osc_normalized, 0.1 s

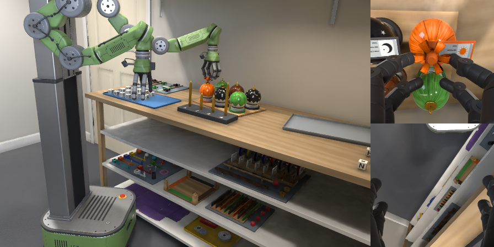R 350 -168 160, 0 0 -100, 0 100 0, 126, tips 18 -74 147, 18 74 147, -18 74 147, -18 -74 147. L 627 342 154, 0 0 -100, -71 71 0, 40, tips 18 27 147, 18 -29 148, -18 -20 145, -18 19 145. Base. Camera 667 -1439 478, -9 94 -33, 99 11 4

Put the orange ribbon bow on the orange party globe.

[0.000, 0.000, 0.000, 0.000, 0.000, 0.000, -1.00, 0.000, 0.000, 0.000, 0.000, 0.000, 0.000, 0.000, 0.000, 0.000, 0.000, 0.000, 0.000, 0.004, 0.000, -0.007, 0.000, 0.000, 0.000, 0.38, 0.000, 0.010, -0.005, 0.000, -0.011, -0.004, 0.000, -0.009, 0.000, 0.000, 0.006, 0.000, 0.000, 0.000, 0.000]
